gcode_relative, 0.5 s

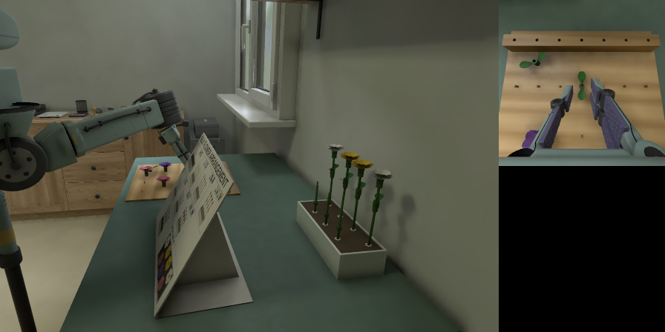R 585 562 88, 50 -1 -87, -1 -100 1, 30. Base. Camera 565 -708 465, 20 93 -31, 98 -21 2

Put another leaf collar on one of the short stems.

G91 G1 X-0.1 Y0.1 Z-17.9
